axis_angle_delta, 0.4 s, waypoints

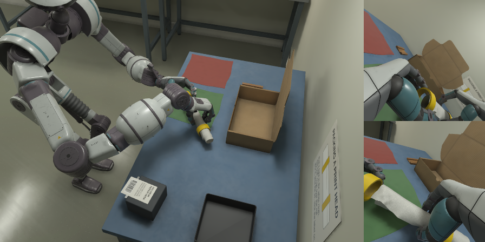R 791 -71 910, -1 6 -100, 79 61 3, 31, tips 21 28 154, 29 80 155, 6 80 155. L 688 55 923, 62 -79 0, -79 -62 1, 50, tips 21 -19 153, 30 -90 154, 6 -90 154. Base. Camera 997 -1006 1939, -20 65 -74, 96 29 0

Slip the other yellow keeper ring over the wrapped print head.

right position: 0.0 0.0 0.2; rotation: -0.85 -0.52 0.10 0.1; gripper: 1.7; thumb: 0.2 2.5 -0.6; index: 0.0 -1.6 -0.5; middle: 0.0 -0.9 -0.4
left position: 0.2 -0.3 0.0; gripper: 3.6; thumb: 0.1 -1.3 -0.1; index: 0.0 0.8 -0.1; middle: 0.0 0.5 -0.1
base: 0.0 0.0 0.0
